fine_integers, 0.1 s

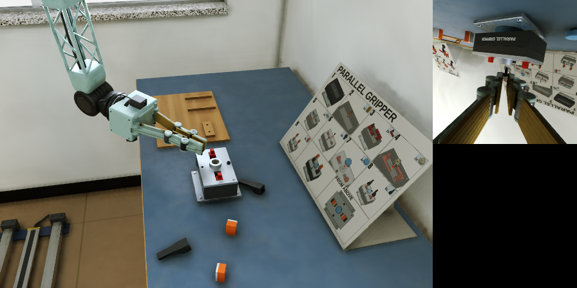R 737 262 118, 77 -62 -15, 62 78 -2, 8. Camera 628 -513 710, 16 78 -60, 98 -20 1
73734,26156,11840,5619,16561,-5185,822

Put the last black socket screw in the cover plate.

73435,23662,10841,5791,15884,-5331,0
